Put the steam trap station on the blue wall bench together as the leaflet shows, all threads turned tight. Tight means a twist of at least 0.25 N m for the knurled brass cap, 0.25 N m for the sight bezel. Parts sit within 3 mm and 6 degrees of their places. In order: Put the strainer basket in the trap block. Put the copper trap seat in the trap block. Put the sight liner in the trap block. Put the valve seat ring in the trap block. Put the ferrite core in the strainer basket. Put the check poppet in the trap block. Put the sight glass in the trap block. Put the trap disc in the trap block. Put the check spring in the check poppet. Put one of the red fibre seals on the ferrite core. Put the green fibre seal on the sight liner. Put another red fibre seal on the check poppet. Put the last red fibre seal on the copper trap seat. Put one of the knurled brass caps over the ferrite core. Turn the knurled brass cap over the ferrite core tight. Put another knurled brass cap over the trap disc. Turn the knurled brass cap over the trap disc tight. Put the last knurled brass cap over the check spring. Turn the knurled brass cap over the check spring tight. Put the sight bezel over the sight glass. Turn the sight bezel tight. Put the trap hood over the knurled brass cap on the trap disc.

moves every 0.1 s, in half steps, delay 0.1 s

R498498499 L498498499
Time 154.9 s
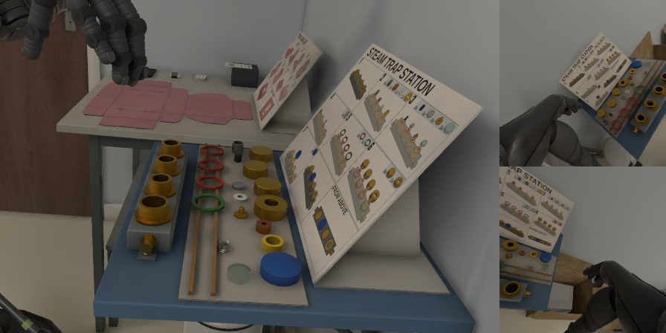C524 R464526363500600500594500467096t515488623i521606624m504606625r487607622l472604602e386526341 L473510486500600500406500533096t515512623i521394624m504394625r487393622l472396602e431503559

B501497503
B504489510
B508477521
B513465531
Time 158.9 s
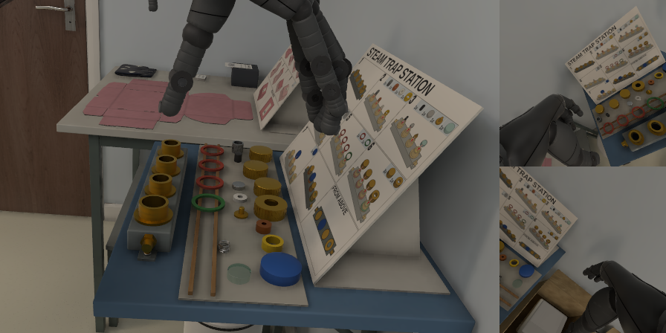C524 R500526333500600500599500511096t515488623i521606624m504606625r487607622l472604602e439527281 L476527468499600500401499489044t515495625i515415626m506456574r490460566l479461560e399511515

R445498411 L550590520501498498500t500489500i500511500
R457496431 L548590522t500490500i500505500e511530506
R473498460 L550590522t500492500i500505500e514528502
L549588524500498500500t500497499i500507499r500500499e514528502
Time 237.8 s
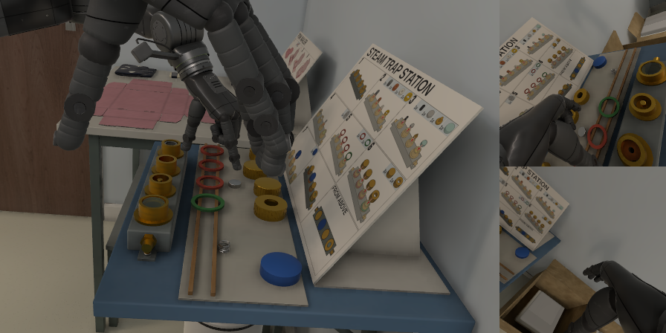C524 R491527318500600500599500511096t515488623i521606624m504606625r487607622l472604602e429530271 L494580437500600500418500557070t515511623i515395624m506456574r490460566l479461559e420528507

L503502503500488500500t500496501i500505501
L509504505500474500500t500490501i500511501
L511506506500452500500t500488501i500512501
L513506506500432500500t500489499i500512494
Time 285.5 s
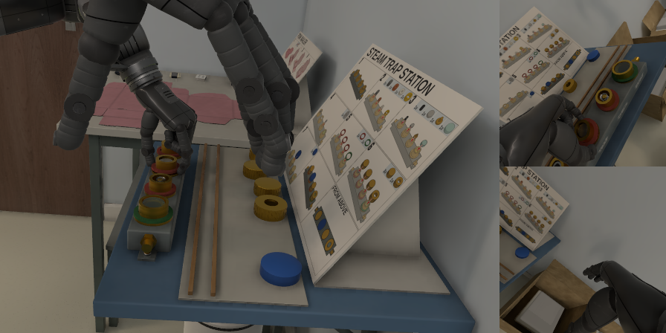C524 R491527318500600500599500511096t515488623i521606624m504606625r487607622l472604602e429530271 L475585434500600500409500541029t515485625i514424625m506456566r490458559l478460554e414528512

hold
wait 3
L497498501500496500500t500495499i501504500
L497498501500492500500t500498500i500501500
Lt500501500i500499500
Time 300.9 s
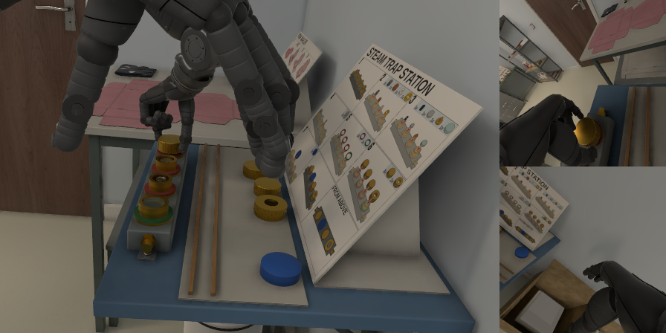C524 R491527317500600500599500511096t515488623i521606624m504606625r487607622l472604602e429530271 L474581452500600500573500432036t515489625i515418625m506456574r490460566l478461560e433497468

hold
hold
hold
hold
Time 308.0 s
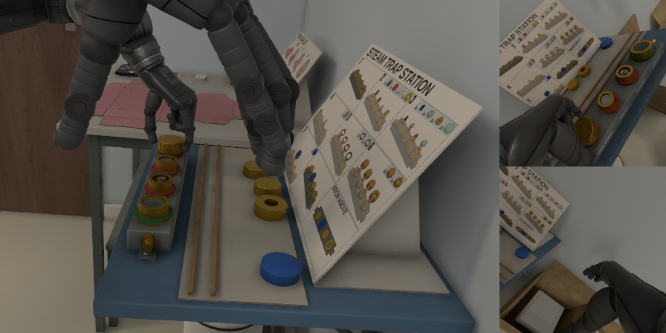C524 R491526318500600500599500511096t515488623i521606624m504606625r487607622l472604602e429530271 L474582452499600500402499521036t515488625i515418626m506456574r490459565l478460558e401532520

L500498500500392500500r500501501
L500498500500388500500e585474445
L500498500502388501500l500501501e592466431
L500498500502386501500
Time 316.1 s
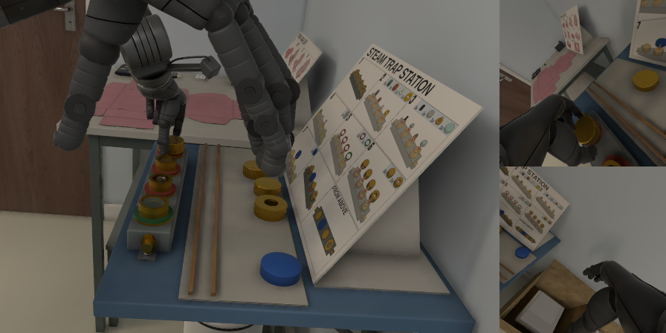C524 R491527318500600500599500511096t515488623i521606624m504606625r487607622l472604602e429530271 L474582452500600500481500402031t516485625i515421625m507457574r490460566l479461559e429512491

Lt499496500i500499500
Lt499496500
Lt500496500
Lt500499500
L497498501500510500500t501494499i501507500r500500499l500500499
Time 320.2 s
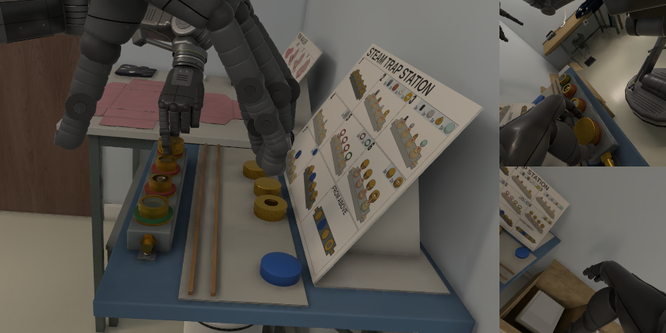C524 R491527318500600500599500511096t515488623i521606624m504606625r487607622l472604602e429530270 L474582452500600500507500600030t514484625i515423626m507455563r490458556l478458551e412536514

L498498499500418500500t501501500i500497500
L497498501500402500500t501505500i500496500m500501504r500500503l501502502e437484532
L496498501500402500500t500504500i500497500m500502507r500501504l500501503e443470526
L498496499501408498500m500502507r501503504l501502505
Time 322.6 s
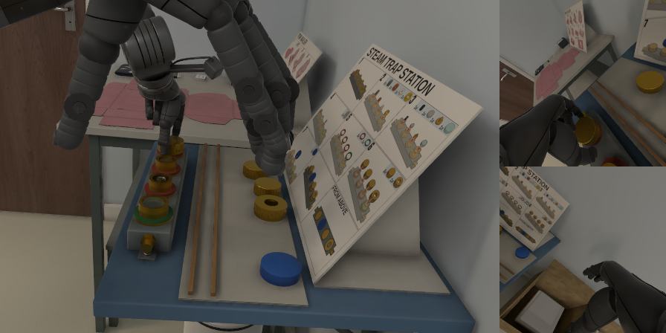C524 R491527318500600500599500511096t515488623i521606624m504606625r487607622l472604602e429530271 L474582452500600500488500401036t515489625i515418625m507457574r490460566l478461559e430511489

L497498501500508500500
Li500505500
Lt500496500i500499500
Lt500496500i500499500
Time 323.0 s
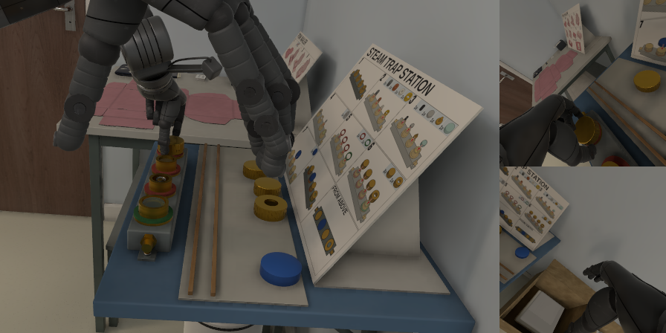C524 R491527318500600500599500511096t515488623i521606624m504606625r487607622l472604602e429530271 L474582452500600500484500401030t515484625i515422626m507457574r490460566l478461559e429511490

Lt500496500
Lt500501500i500501500
L497498501498506499500t501494499i501507499r500500499l501500500
L497498501498542499500t501488497i502514498m500500497r500500497l501500498
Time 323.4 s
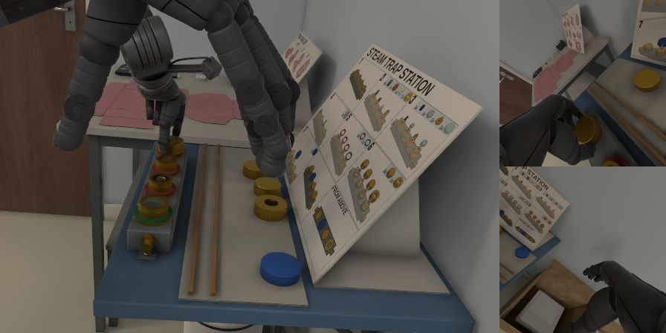C524 R491527318500600500599500511096t515488623i521606624m504606625r487607622l472604602e429530271 L474582452500600500483500401027t515481625i515421625m507457574r490460566l478461559e429511490

L499498502498584499500t501483496i502518497
L497498501500608500500t501485497m500500497r500500497l501500497e441500567
L497498501500612500500t501484497i502519497m500500497r500500497
L498498499500612500500m500500497r500500497l500500498
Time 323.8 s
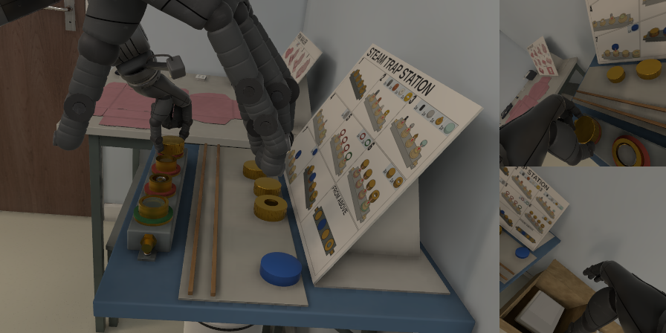C524 R491526318500600500599500511096t515488623i521606624m504606625r487607622l472604602e429530271 L474582452499600500427499431025t515479624i515422625m507457570r490460562l479460556e419512502

L498498499498612499500m500500497r500500497l500500498e415536580
L498498499498610499500m500500497r500500497l500500498
L496498499499608497500
L497498497499600497500m500500497r500499498l500499498e441532540
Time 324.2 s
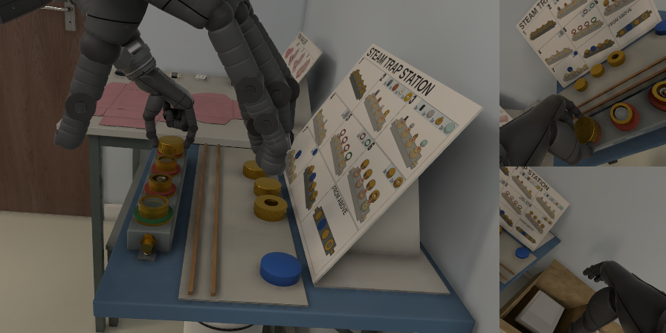C524 R491526318500600500599500511096t515488623i521606624m504606625r487607622l472604602e429530271 L474582453499600500400499500025t515479624i514423625m507457566r490460559l479460553e403520516

L497498497498590499500
L497498497498584499500
L499498497498582499500m500499499r499499499l500499499
L499498497500582500500e508542507
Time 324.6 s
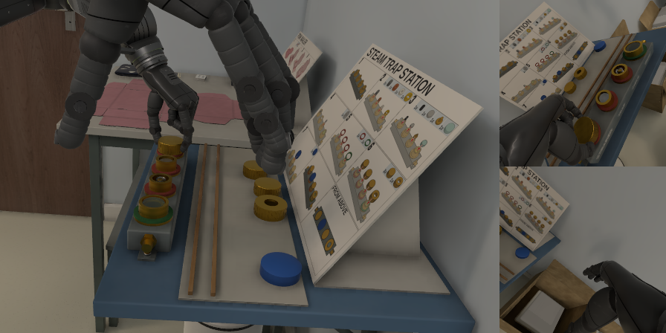C524 R491526318500600500599500511096t515488623i521606624m504606625r487607622l472604602e429530271 L474582453500600500418500557025t514480624i514423625m507456564r490459557l478459552e398524520

Re501500498 L499498497500584500500e523558501
L497498497500592500500i502516497m500499499r500499499e538566493
L497498497500600500500
L495498496500608500500
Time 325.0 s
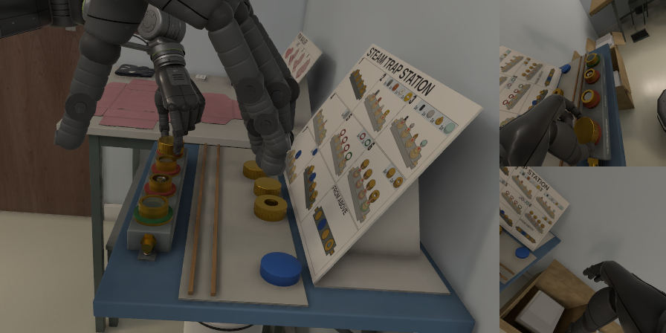C524 R491526318500600500599500511096t515488623i521606624m504606625r487607622l472604602e429530271 L474582453500600500465500594026t515480624i514424625m507455563r490458556l478459551e404535519

L495498496500600500500
L495498496498564499500
hold
hold
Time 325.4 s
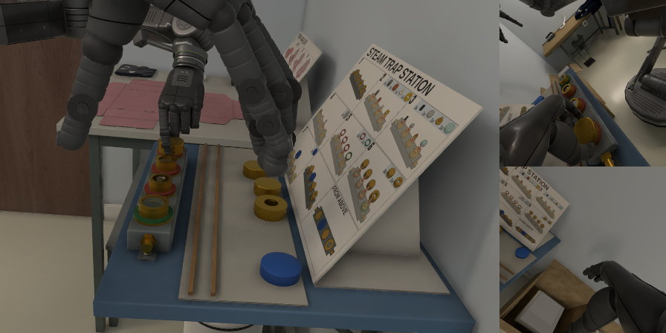C524 R492527318500600500599500511096t515488623i521606624m504606625r487607622l472604602e429530270 L474582452500600499511501599026t515481624i514425625m507455562r490458556l478459551e413538514

hold
L498498499500500500500
hold
hold
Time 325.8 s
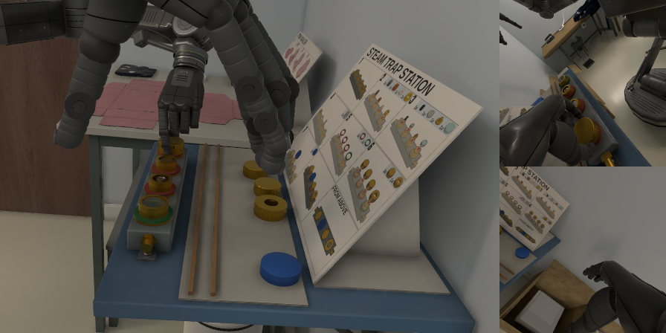C524 R491526318500600500599500511096t515488623i521606624m504606625r487607622l472604602e429530270 L474582452501600498511502599026t515481624i515425625m507455562r490458556l478459551e413538514

hold
hold
L498498499500500500500
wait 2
Lt501481496r500499499
Lt501488498i501509499r500499500
L494498498502496501500t500498500i500502500r500501500
L495498496504494501500t500501500i500499500r500501500
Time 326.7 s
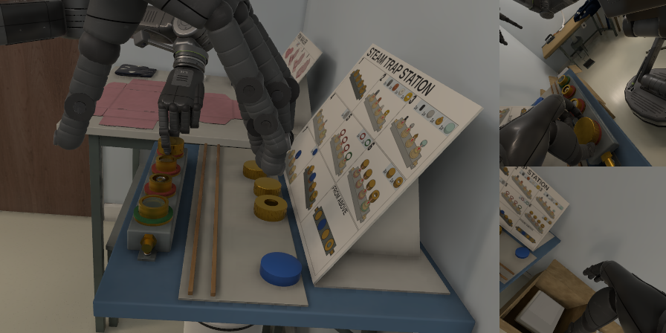C524 R491527318500600500599500511096t515488623i521606624m504606625r487607622l472604602e429530270 L474582453501600498511501599027t515481624i515424625m507455562r490457556l478459551e413538514

L495496496t500501500i500499500
L496496499500482500500t501501500i500498500
L496496501500444500500t501501500i500497500
L497496501500410500500t501504500i500495500m500501503r500501502l500501501
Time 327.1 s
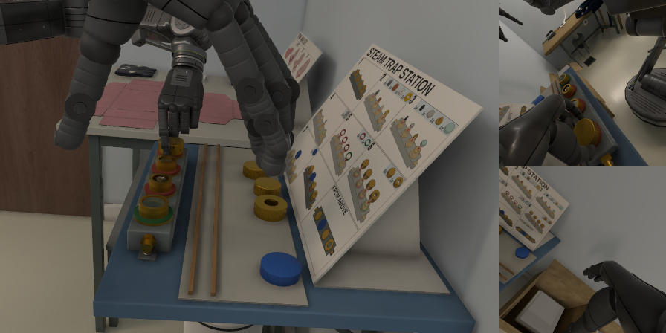C524 R492527318500600500599500511096t515488623i521606624m504606625r487607622l472604602e429530270 L474582452500600500500500600031t514485625i515423625m507455562r490458556l478459551e410538516

L497496501500400500500t501504500m500502507r500501506l501503503e437484532
L497498501498402499500t500503500m500502507r500501505l501502505
L498498499498404499500m500500506
L499498497498408499500m500499505r500500502l500501503
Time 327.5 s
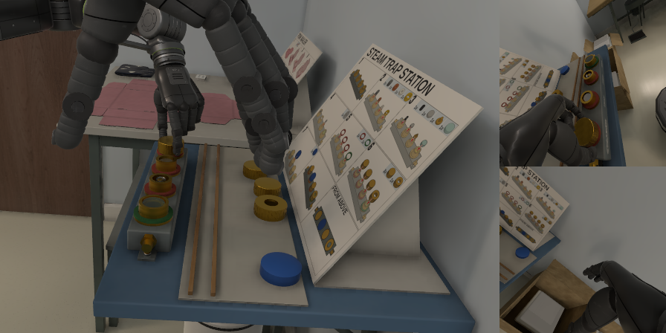C524 R491526318500600500599500511096t515488623i521606624m504606625r487607622l472604602e429530271 L474582452500600500438500578036t515489625i515418625m507457570r490460561l479461555e399535521

L499498497500410500500r500500502l500500502
L498498499500410500500t500499500r500500502l500500502
L500496500500406500500r500500502
L500498500500398500500r500500502l500500502
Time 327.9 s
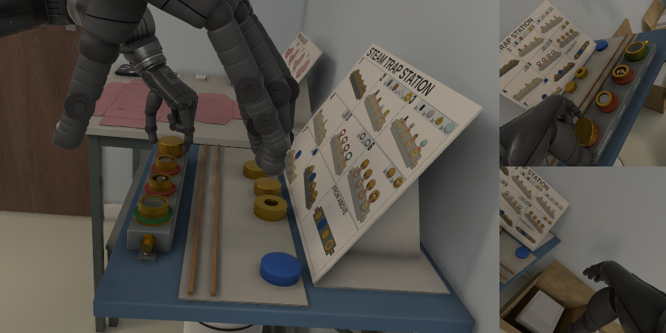C524 R491526318500600500599500511096t515488623i521606624m504606625r487607622l472604602e429530271 L474582452500600499404500527036t515489625i515418625m507456574r490460564l479461558e401532520

L500498500502392501500m500500501r500500502
L500498500502388501500e588470442
L500498500502388501500
L498498499502388501500e590474422
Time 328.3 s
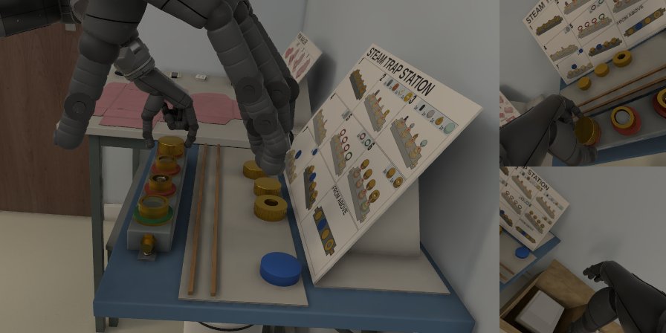C524 R491526318500600500599500511096t515488623i521606624m504606625r487607622l472604602e429530271 L474582452500600499410500455036t515488625i515418625m507456574r490460566l478461560e416527510

L496500499501388503500e578458416
L497498501501388503500e561426410
L497496501501398503500e543416411
L497496503502434501500
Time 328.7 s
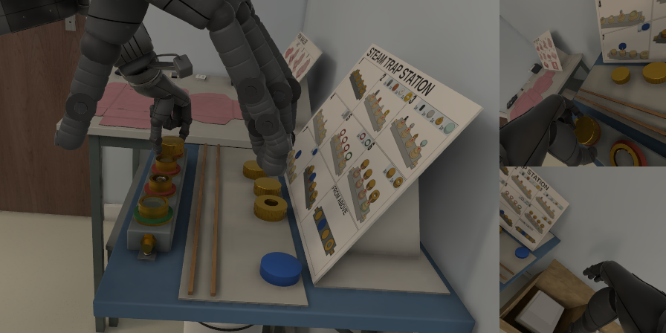C524 R491527318500600500599500511096t515488623i521606624m504606625r487607622l472604602e429530271 L474582452500600499466499406036t515488625i515418625m507456574r490460566l478461560e429516494

L497494501502472501500
hold
hold
hold
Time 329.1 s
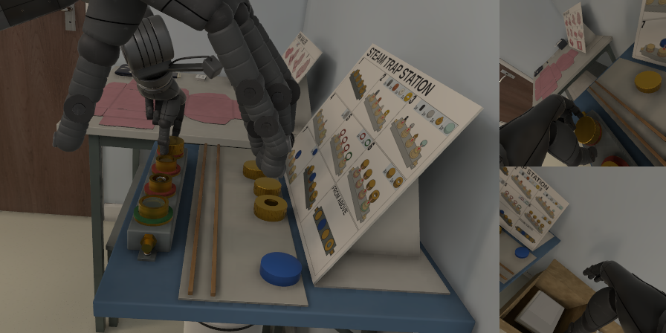C524 R491527318500600500599500511096t515488623i521606624m504606625r487607622l472604602e429530271 L474582452500600500486500401036t515488625i515418625m507456574r490460566l478461560e430514491

hold
L498498499500504500500t500497500i500503500e497488497
L497498501500508500500t500495500i500505500e495484496
Li500505500e494486500
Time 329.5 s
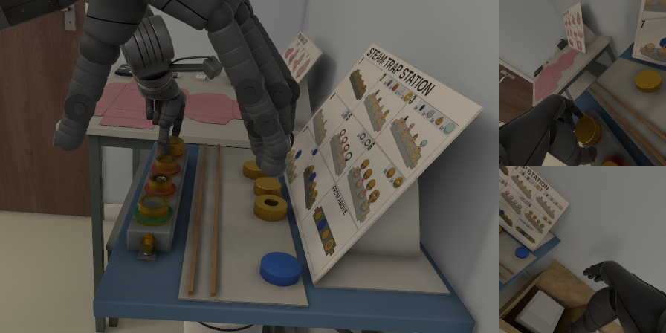C524 R491527318500600500599500511096t515488623i521606624m504606625r487607622l472604602e429530271 L474582452500600500484500401034t515487625i515420625m507456574r490460566l478461560e429512490

Lt500496500i501500500
Lt500496500i500499500
Lt500496500
Lt500496500
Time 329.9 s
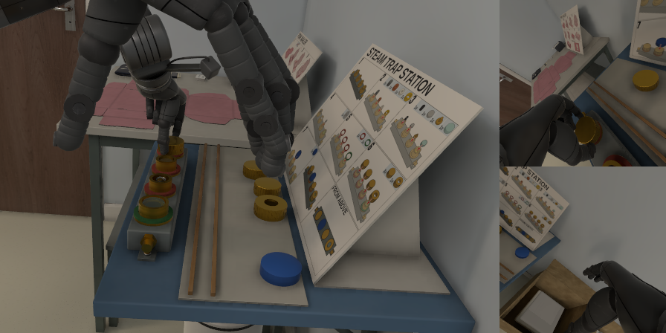C524 R491527318500600500599500511096t515488623i521606624m504606625r487607622l472604602e429530271 L474582452500600500482500402028t515481625i515421625m507456574r490460566l478461560e429511490

L499498502500508500500t500500499i500501500
L499498502498544499500t501492498i501510499m500500499r500500499l501499499e477486520
L499498502498582499500t501482496i502519497m500500497r500500497l501500497
L495498503498606499500t502476494i503524495l501500497
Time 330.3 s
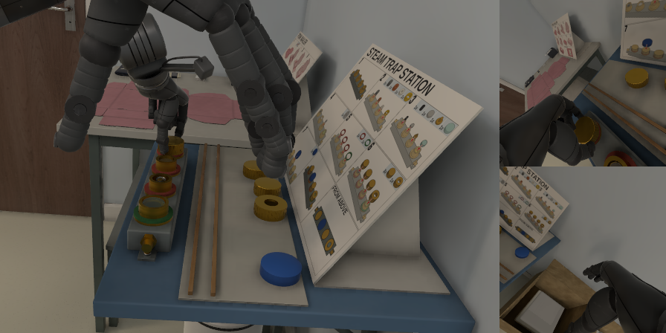C524 R492527318500600500599500511096t515488623i521606624m504606625r487607622l472604602e429530271 L474582452499600500456499410025t516479624i515423625m507456573r490460565l479461558e425510494

L495498503500612500500m500500497r500500497
L497498501501612498500t501476494i503525494m500500497r500500497l501500497
L498498499499612497500m500500497r500500497
L498498499498608499500m500500497r500500497l500500498e419542568
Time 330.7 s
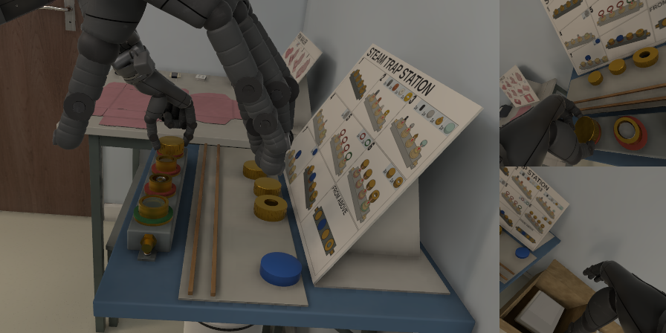C524 R491526318500600500599500511096t515488623i521606624m504606625r487607622l472604602e429530271 L474582452500600500406500466024t515478624i515423625m507456569r490460561l480461555e411516510

L497498501498604499500m500500497r500500497l500500498
L498498499499588497500
L498498499499570497500m500500497r500499498l500499498e464518522
L499498497500560500500
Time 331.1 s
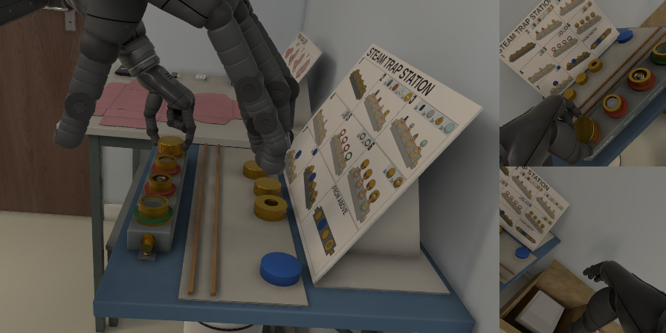C524 R491526318500600500599500511096t515488623i521606624m504606625r487607622l472604602e429530271 L474582452500600500404500527024t514478624i515423625m507456566r491460558l479461553e399522519

L499498497500556500500
L499498497500556500500m500499498r499499499l500499499
L499498497498556499500
L499498497498558499500
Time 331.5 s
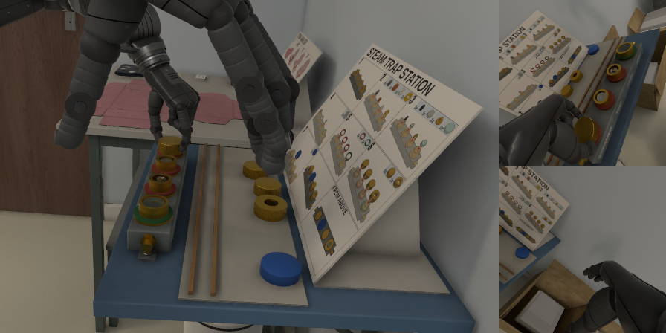C524 R491526318500600500599500511096t515488623i521606624m504606625r487607622l472604602e429530271 L474582453500600500421500561024t516479624i514424625m507455563r490459557l478459551e398525520

L497498497500558500500i504524495r500498499l500499500
L497498495500558500500
L496498494500556500500t497476493e524508491
L494498494500548500500
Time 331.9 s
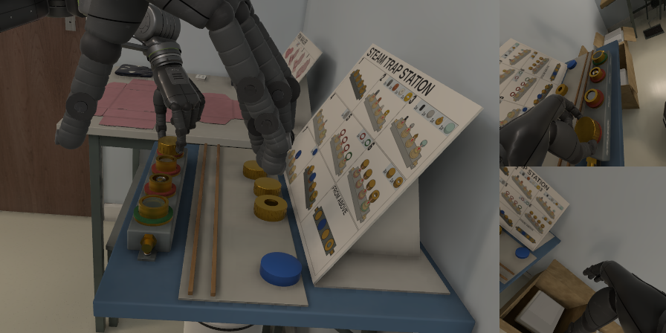C524 R491526318500600500599500511096t515488623i521606624m504606625r487607622l472604602e429530271 L475582453500600499448501586025t521479624i514424625m507455563r490457556l478458551e401528519

L494498494500536500500t493476493
L498498499500492500500
Lt492475493
hold
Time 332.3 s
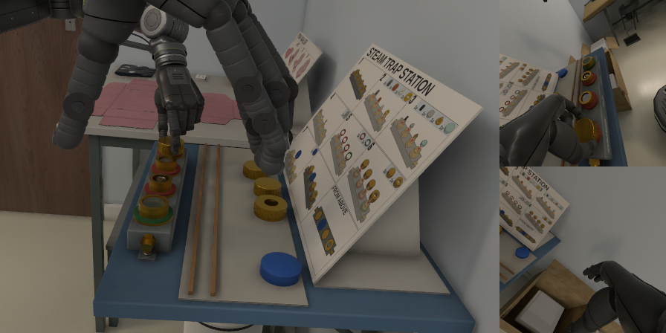C524 R491526318500600500599500511096t515488623i521606624m504606625r487607622l472604602e429530270 L474582452500600499452501588024t518479624i516425626m507455563r490457556l478458551e401528519

hold
L504498501
L502500501500500500500
hold
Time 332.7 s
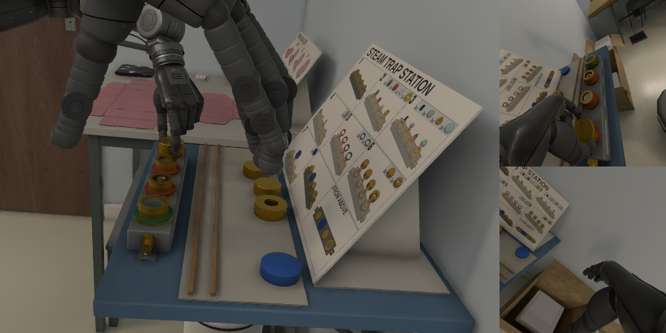C524 R491526318500600500599500511096t515488623i521606624m504606625r487607622l472604602e429530270 L474582452500600499451501587025t518479624i516425626m507455563r490457556l478458551e401528519

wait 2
L503498503502498501500t496480495i502518496
L503498503502494501500t498492499i501507499
Lt500501500i500499500
L503494503t500501500
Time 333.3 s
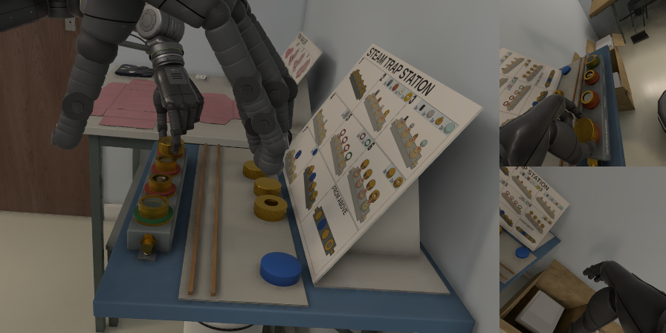C524 R491526318500600500599500511096t515488623i521606624m504606625r487607622l472604602e429530270 L474582452500600499449501586026t518480625i516424626m507455563r490457556l478458551e401528519

L506478502502504501500t499501500i499498500
L512462502502502501500t499501500i500498500
L539466502502476501500t499504500i500496500m500500501r500500501l500500501
L570484504502446501500t499508500i500494500m500501505r500502504l501502503e531466476
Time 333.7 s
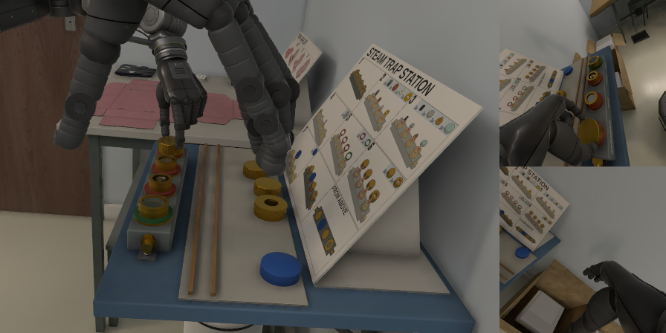C524 R491527318500600500599500511096t515488623i521606624m504606625r487607622l472604602e429530271 L476577453500600500449500586030t518483625i516421626m507455563r490457556l478458551e403526518

L591500504502428501500t498507500i499496500m500500506r500501503l501503504e545462466
L595508505500426500500m500500506r500502506l501503504e551460458
L595516505500424500500m500500506r500500504l500500505
L595518505501424498500m500501505r500500504
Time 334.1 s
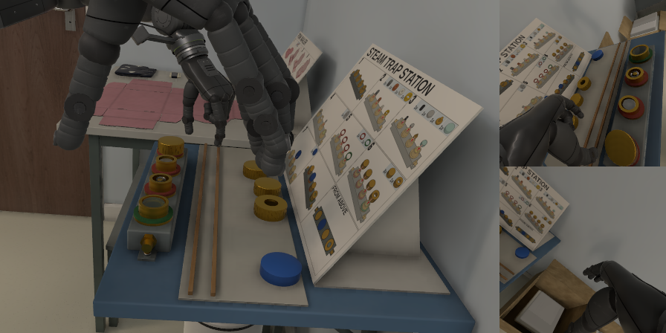C524 R491527318500600500599500511096t515488623i521606624m504606625r487607622l472604602e429530271 L494578454499600500416499554039t516490625i515417626m507455570r490459562l479462556e412519510

L593522505501428496500r500500502
L589524506501438496500r500500502l500500501
L568524505501458498500e553496446
L542522505503476499500r500501501
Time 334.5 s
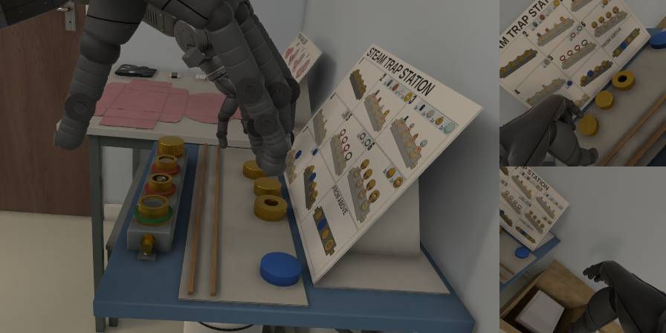C524 R491527318500600500599500511096t515488623i521606624m504606625r487607622l472604602e429530270 L513582454500600500401500511039t515491625i515417626m507456574r490459565l478461559e425516498

L518514504r500501501
L503504503
hold
hold
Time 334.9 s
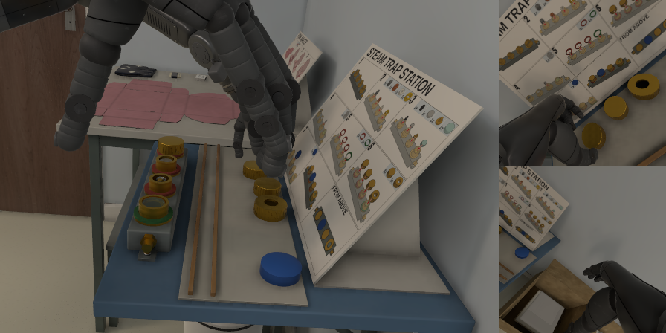C524 R491527318500600500599500511096t515488623i521606624m504606625r487607622l472604602e429530270 L517585455500600501400500504039t515491625i515417626m507456574r490460566l478461559e427516496

hold
Re495492496 L497516501
L496532501e507522504
L494534500e506530508
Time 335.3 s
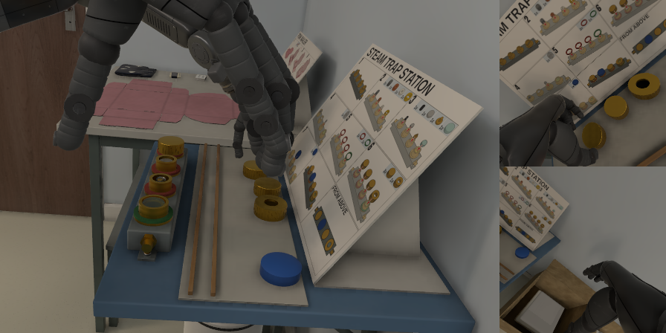C524 R491526318500600500599500511096t515488623i521606624m504606625r487607622l472604602e428528270 L517587455500600501400500504039t515491625i515417626m507456574r490460566l478461559e427517496

L495528503
L497512501498500499500
hold
hold
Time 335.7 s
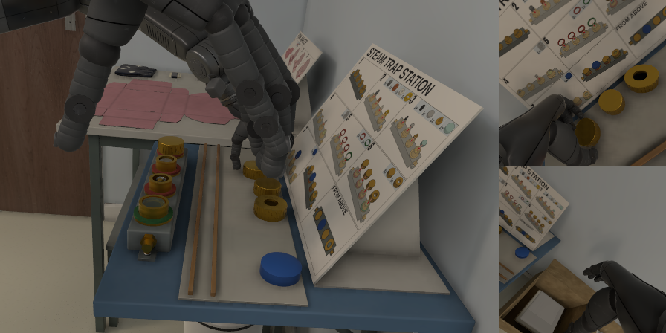C524 R492527318500600500599500511096t515488623i521606624m504606625r487607622l472604602e428529270 L516591455500600500400500504039t515491625i515417626m507456574r490460566l478461559e428520497

hold
hold
L499498502500496500500t500496500i500504500
L499498502500492500500
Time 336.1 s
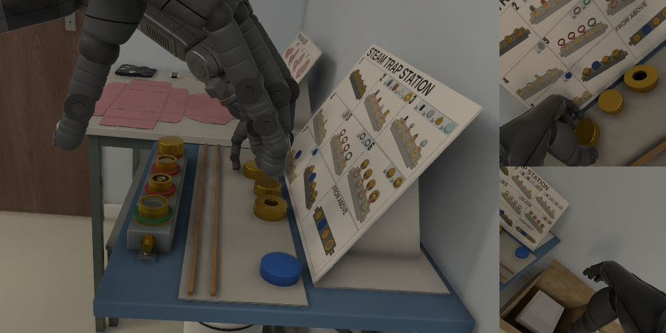C524 R491527318500600500599500511096t515488623i521606624m504606625r487607622l472604602e428529270 L516591455500600500400500504039t515491625i515417626m507456574r490460566l478461559e428520497

Li500504500
Lt499497500i500505500
Lt499497500i500505500
Lt500496500i500506500
